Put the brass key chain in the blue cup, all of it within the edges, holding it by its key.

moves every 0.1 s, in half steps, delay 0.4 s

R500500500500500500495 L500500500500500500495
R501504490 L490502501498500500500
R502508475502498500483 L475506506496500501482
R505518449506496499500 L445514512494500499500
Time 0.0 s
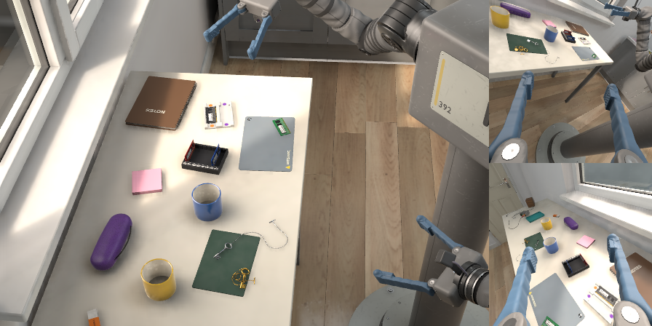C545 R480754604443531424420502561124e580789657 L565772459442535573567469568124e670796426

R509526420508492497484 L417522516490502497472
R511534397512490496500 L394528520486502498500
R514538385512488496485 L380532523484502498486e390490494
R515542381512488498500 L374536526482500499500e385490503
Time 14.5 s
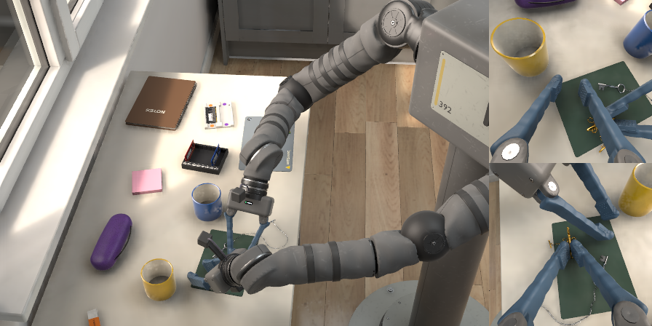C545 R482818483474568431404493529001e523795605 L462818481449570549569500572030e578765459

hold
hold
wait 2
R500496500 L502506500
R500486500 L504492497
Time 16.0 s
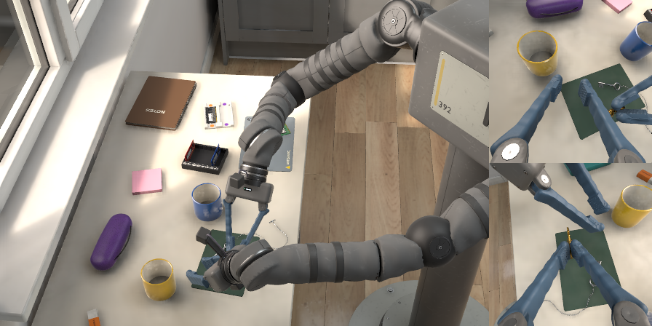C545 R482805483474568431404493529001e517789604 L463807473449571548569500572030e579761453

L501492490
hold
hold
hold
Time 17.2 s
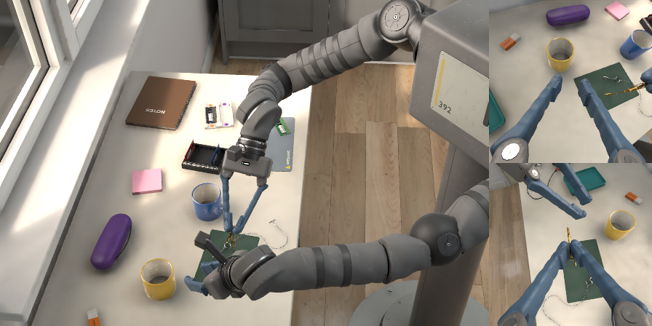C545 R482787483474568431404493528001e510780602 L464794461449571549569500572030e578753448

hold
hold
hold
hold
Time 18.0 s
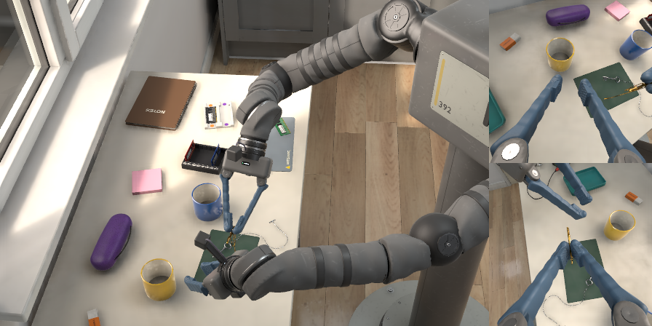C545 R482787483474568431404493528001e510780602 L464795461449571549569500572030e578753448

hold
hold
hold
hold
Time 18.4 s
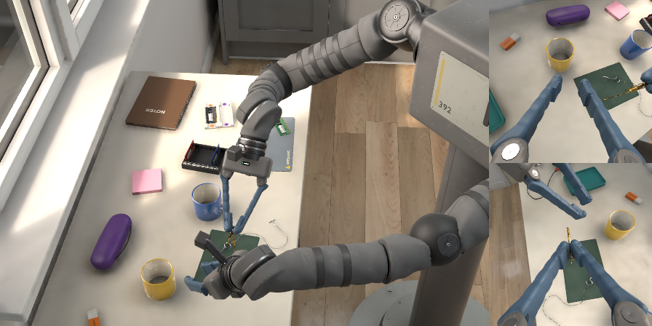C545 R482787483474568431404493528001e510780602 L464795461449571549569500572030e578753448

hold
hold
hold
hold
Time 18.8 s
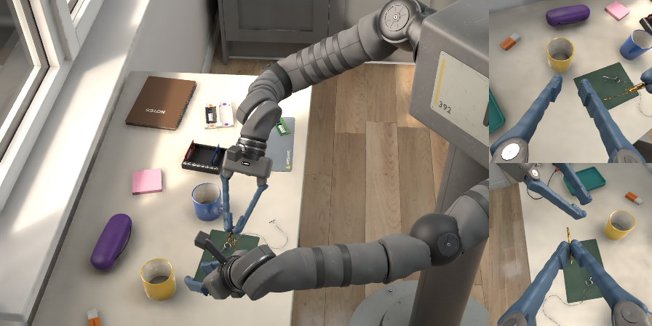C545 R482787483474568431404493528001e510780602 L464795461449571549569500572030e578753448

hold
hold
hold
hold
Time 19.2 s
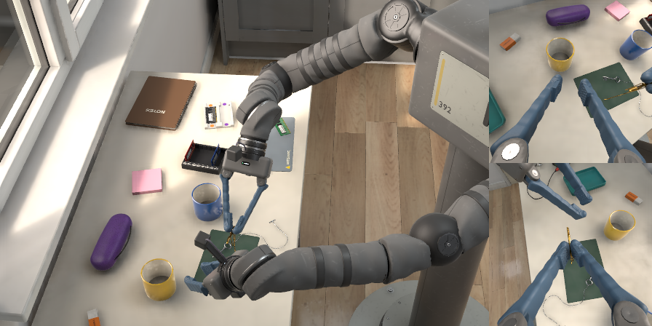C545 R482787483474568431404493528001e510780602 L464795461449571549569500572030e578753448

hold
hold
hold
hold
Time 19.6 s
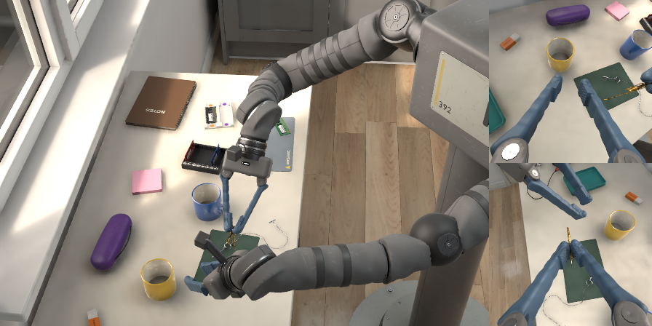C545 R482787483474568431404493528001e510780602 L464795461449571549569500572030e578753448

hold
hold
hold
hold
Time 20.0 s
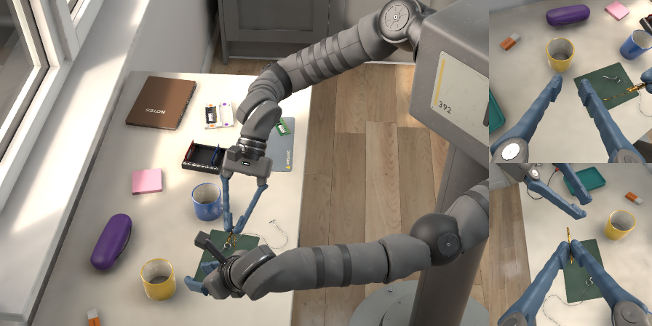C545 R482787483474568431404493528001e510780602 L464795461449571549569500572030e578753448

hold
hold
hold
hold
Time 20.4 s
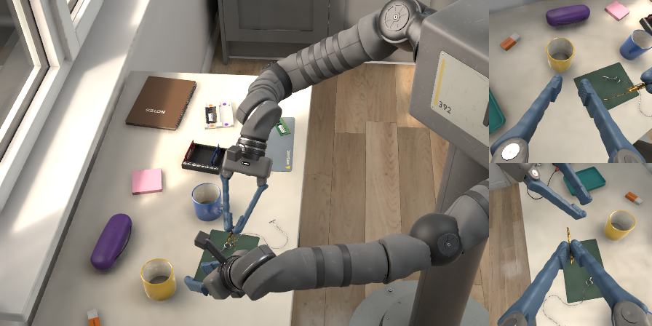C545 R482787483474568431404493528001e510780602 L464795461449571549569500572030e578753448

hold
hold
hold
R500496500
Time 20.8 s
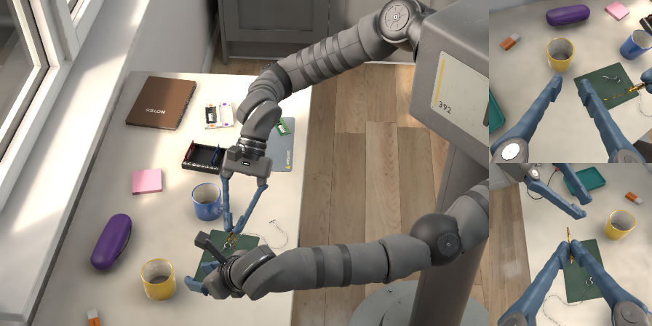C545 R482787483474568431404493528001e510780602 L464795461449571549569500572030e578753448

R499482504
R496462513502500498500
R490438526e481466507
R486420540503500495500e476454514
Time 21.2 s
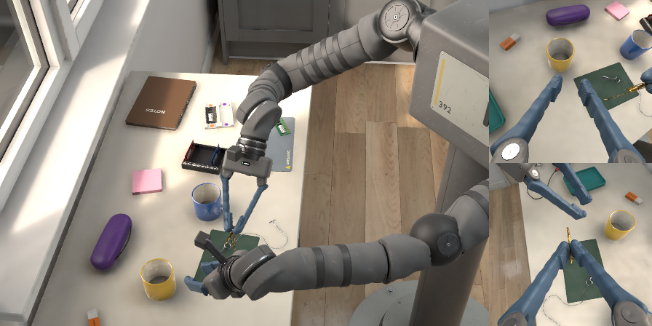C545 R482787483474568431404493528001e510780602 L464795461449571549569500572030e578753448

R478410558503500495500
R474408574503500495500
R469416591503500495500
R465426604503500493500
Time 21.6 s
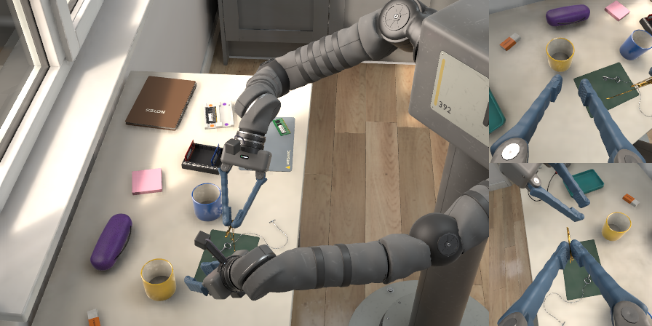C545 R481782485475569432404493529001e508777602 L464795461449571549569500572030e578753448

R460446613503500493500
R460462613503500493500e518464582
R463482604503500495500e523474575
R467492592503500495500e524478565
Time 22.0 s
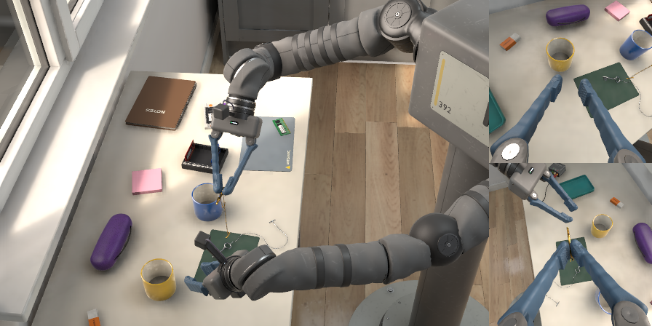C545 R477766497476570433404495529001e505767609 L464795461449571549569500572030e578753448

R472498575505500495500e520480554
R478500560
R486500542503502495500
R490502528
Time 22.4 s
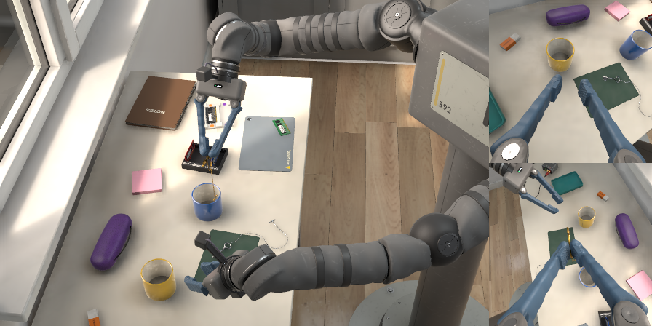C545 R470759516479572434404498529001e507760623 L464794461449571549569500572030e578753448

R494500515
hold
hold
hold
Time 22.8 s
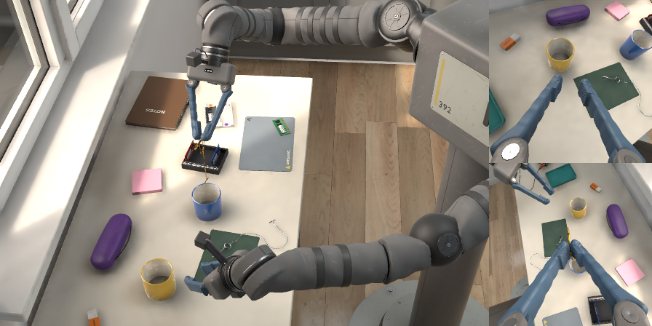C545 R466758527480574436404500529001e510757631 L464795461449571549569500572030e578753448

hold
hold
hold
hold
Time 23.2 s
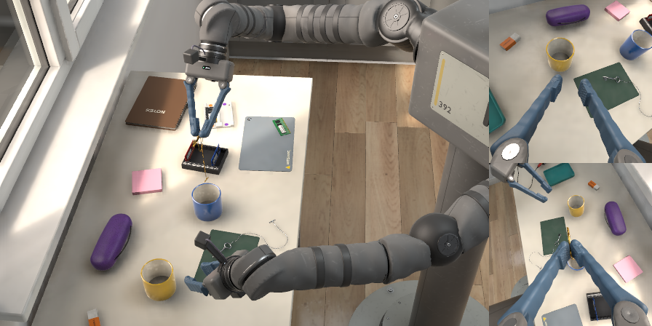C545 R465758529481574436404500529001e510756632 L464795461449571549569500572030e578753448

hold
hold
hold
hold
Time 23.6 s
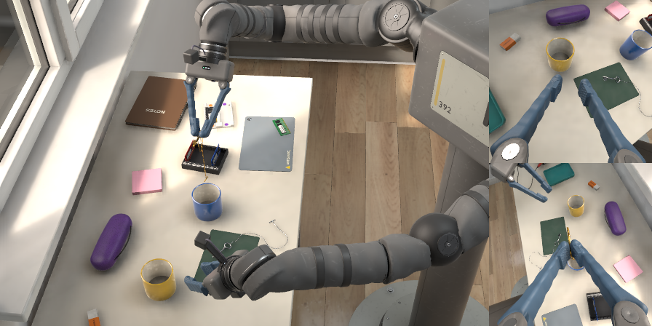C545 R465758529481574436404500529001e510756632 L464795461449571549569500572030e578753448

hold
hold
hold
hold
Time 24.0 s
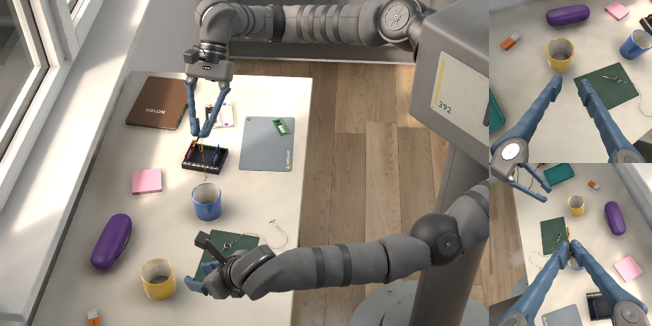C545 R465758529481574436404500529001e510756632 L464795461449571549569500572030e578753448

hold
hold
hold
hold
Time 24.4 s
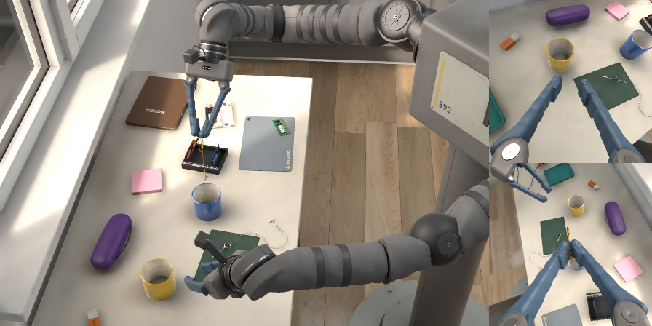C545 R465758529481574436404500529001e510756632 L464795461449571549569500572030e578753448

hold
hold
hold
R500510502506500499500
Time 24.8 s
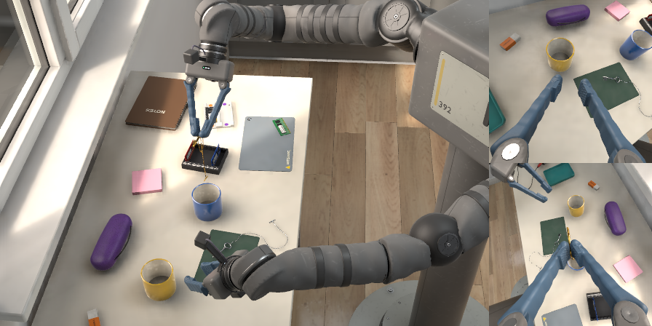C545 R465758529481574436404500529001e510756632 L464795461449571549569500572030e578753448

R501522504512500496500
R503540506523500493500
R503556506531500489500
R503566504539500488500
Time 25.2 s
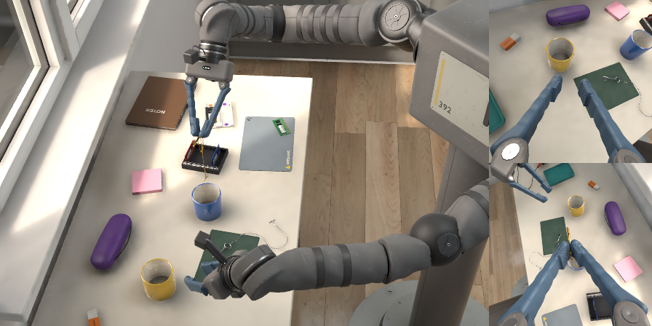C545 R465758529481574436404500529001e510756632 L464795461449571549569500572030e578753448

R500574502543500488500
R500576502544500485500
R500576502544500485500
R501576504544500485500
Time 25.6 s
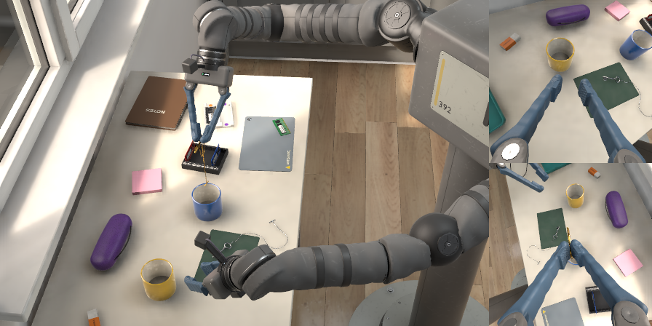C545 R466764529483581444404500529001e508754630 L464795461449571549569500572030e578753448

R503576504545500487500
R502576502545500487500
R502576502545500487500e474468431
R500576500545500487500e473460427
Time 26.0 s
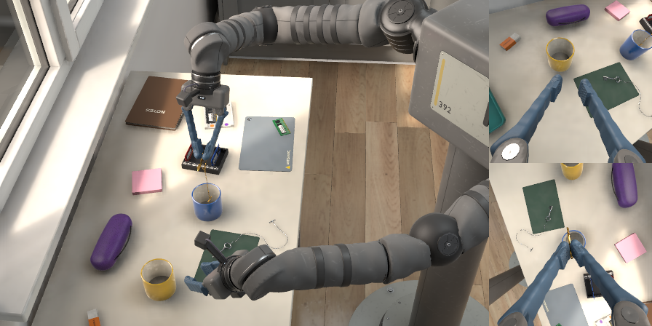C545 R466777530491594467404501529001e503750621 L464795461449571549569500572030e578753448

R500574502541500488500e477460428
R500570502529500492500
R498566502518500495500
R500558500
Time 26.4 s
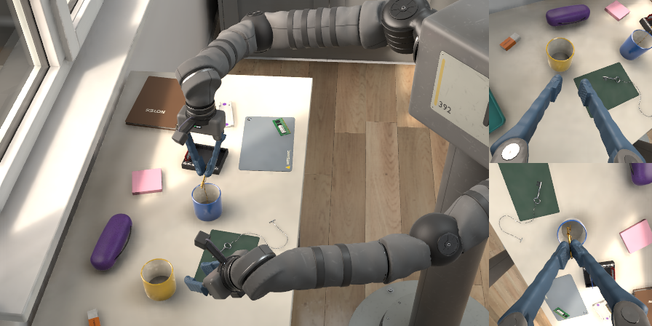C545 R466791530498600493404501529001e498747609 L464795461449571549569500572030e578753448

R500550500
R500536500
R500524500
R500512500
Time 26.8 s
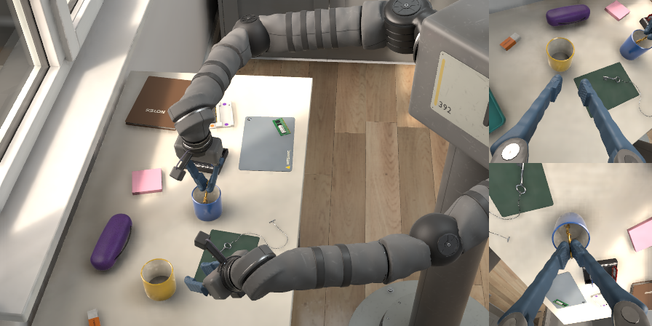C545 R466803530504599513404500529001e496743599 L464795461449571549569500572030e578753448

hold
hold
R500500500
hold
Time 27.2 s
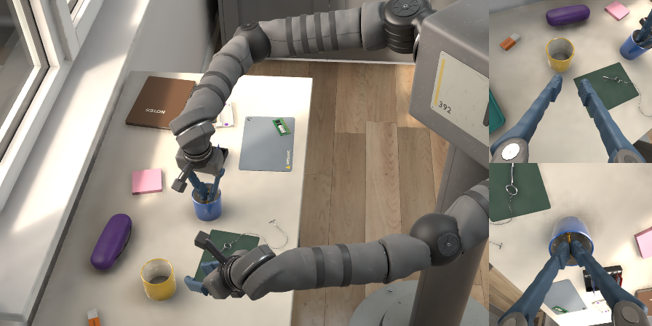C545 R466810530504599514404500529001e496746598 L464795461449571549569500572030e578753448

hold
R500500500500500500510
R500500500500500500507
hold
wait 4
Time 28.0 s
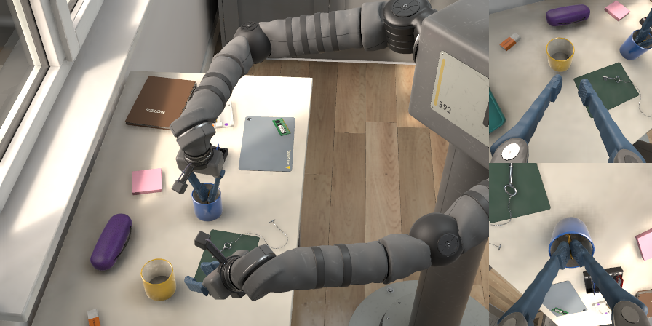C545 R466811530504599513404500529001e496747598 L464795461449571549569500572030e578753448

R500492500
R500480500
R500458500
R500436500500500500509
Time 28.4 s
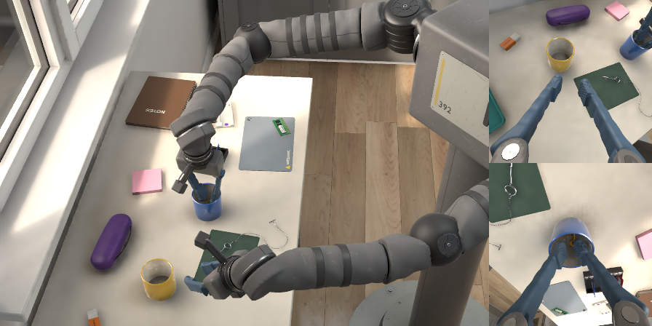C545 R466811530504599513404500529013e496747598 L464795461449571549569500572030e578753448

R500428500490500503500
R502436500477500507520
R505444503465500511500
R509448509459500512522
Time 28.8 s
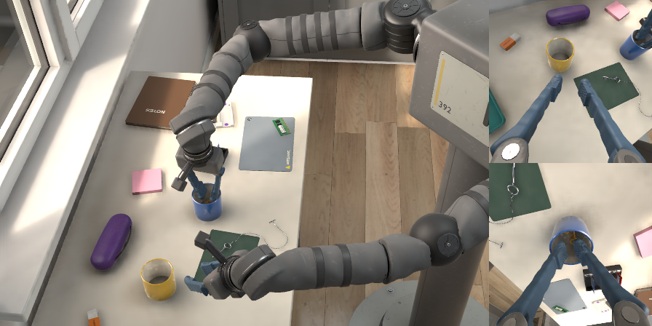C545 R466808530504599513404500529013e496745598 L464795461449571549569500572030e578753448

R514448514455500513500
R519452519455500513516
R524456523453500513500
R526460527453500513500
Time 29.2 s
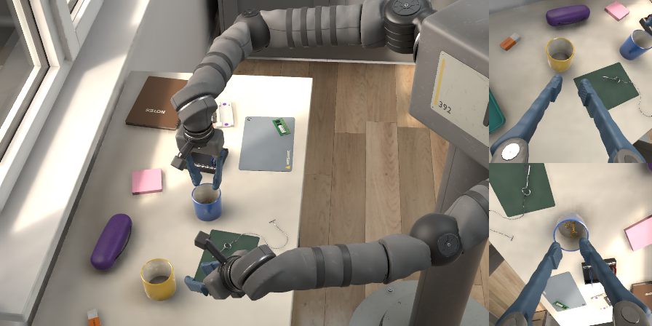C545 R466797530500600503404500529033e497742606 L464794461449571549569500572030e578753448

R531462530453500513500
R531464532456500515500
R533468532456500515500
R531472530457500512500
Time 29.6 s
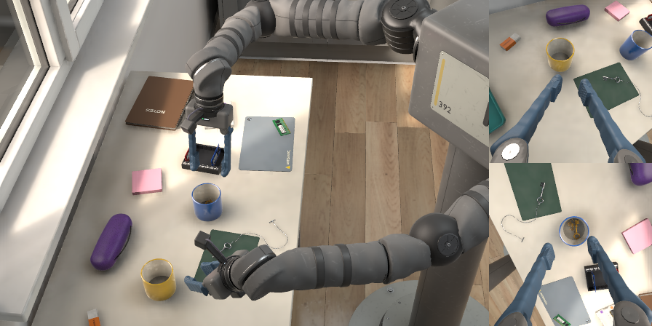C545 R469788533493597477404500529060e503745624 L464794461449571549569500572030e578753448

R528478526463498509500
R521482519471498506500
R512490512480500505500
hold
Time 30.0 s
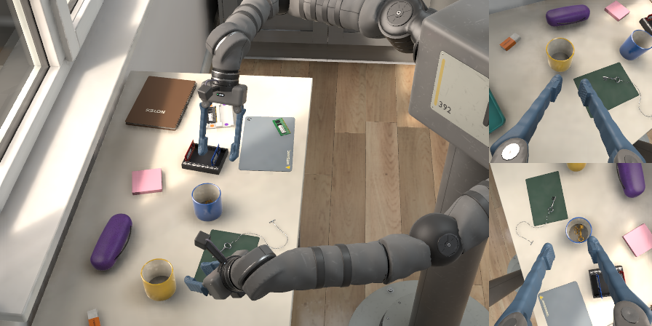C545 R475782539484585450404499529060e520737650 L464795461449571549569500572030e578753448

hold
R500500502
hold
hold
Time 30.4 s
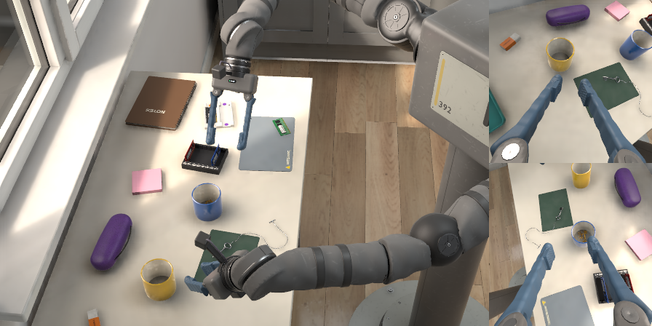C545 R478779542481575437404500529060e528726658 L464795461449571549569500572030e578753448

hold
hold
hold
hold
